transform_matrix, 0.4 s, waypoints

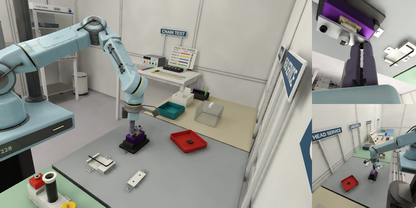R 432 295 94, 0 0 -100, 70 -71 0, 6. Camera 824 -240 498, -44 81 -39, 85 51 10
matrix: 0.713 0.701 -0.001 0.432 0.701 -0.713 -0.002 0.295 -0.002 0.000 -1.000 0.094; gripper: 0.006

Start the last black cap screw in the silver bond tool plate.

matrix: 0.713 0.701 0.007 0.433 0.701 -0.713 -0.004 0.295 0.002 0.008 -1.000 0.097; gripper: 0.021
